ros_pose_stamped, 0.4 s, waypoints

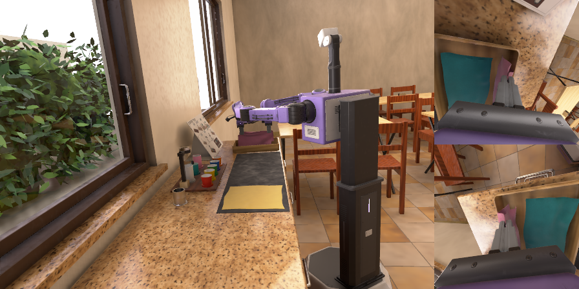R 607 63 116, 33 -21 -92, -77 51 -39, 2. L 715 224 116, 33 -22 -92, 77 -50 39, 2. Base. Camera -1177 1231 543, 90 -38 -23, -41 -91 -10
right_pose: {position: {x: 0.6070, y: 0.0629, z: 0.1156}, orientation: {x: -0.464, y: 0.863, z: -0.175, w: 0.095}}
right_gripper: {position: 0.0023}
left_pose: {position: {x: 0.7149, y: 0.2241, z: 0.1162}, orientation: {x: 0.862, y: 0.465, z: 0.093, w: 0.177}}
left_gripper: {position: 0.0023}
base: {forward: 0.0000, left: 0.0000, turn_left: 0.000}

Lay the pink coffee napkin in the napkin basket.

right_pose: {position: {x: 0.5696, y: 0.0859, z: 0.0697}, orientation: {x: -0.468, y: 0.875, z: -0.109, w: 0.057}}
right_gripper: {position: 0.0043}
left_pose: {position: {x: 0.6782, y: 0.2482, z: 0.0704}, orientation: {x: 0.874, y: 0.469, z: 0.058, w: 0.110}}
left_gripper: {position: 0.0000}
